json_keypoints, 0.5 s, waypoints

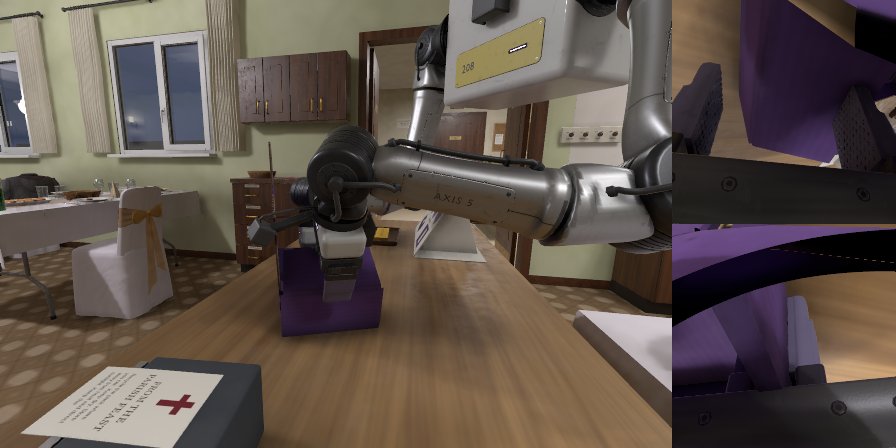R 422 -148 26, 1 0 -100, -17 -99 0, 9. L 463 101 109, -8 -48 -87, -14 -86 49, 78. Base. Camera 614 524 262, -34 -92 -18, -94 35 0
{"right": {"points": [421.2, -148.6, 146.0, 424.7, -133.9, 26.0, 419.9, -162.8, 25.9]}, "left": {"points": [472.4, 158.7, 213.9, 455.6, 58.8, 133.1, 469.7, 143.1, 85.3]}, "base": [0.0, 0.0, 0.000]}

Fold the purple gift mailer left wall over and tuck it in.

{"right": {"points": [417.0, -149.8, 131.3, 420.4, -135.8, 11.3, 415.7, -163.2, 11.2]}, "left": {"points": [461.9, 112.9, 182.9, 449.2, 33.4, 86.1, 460.8, 103.0, 57.4]}, "base": [-0.3, 0.2, 0.000]}
